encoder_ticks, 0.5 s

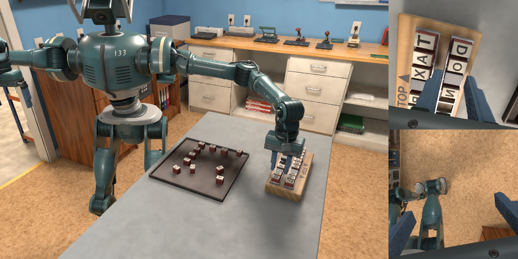R joints 110 85 -84 138 -69 106 -124, 271 -310 1076, 0 0 -100, 0 -100 0, 110. L joints 44 82 -44 68 -96 89 -41, 378 640 924, -1 0 -100, -40 -92 0, 32. Torso joints 402. Base. Camera 1123 431 1488, -86 -8 -50, -9 100 -1
3299,3014,1095,3613,1263,3253,634,110,2549,2982,1543,2817,960,3056,1587,32,402,0,0,2048

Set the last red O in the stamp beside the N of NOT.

3299,3014,1094,3613,1263,3253,634,110,2530,3043,1544,2990,1001,3055,1577,32,402,0,0,2048
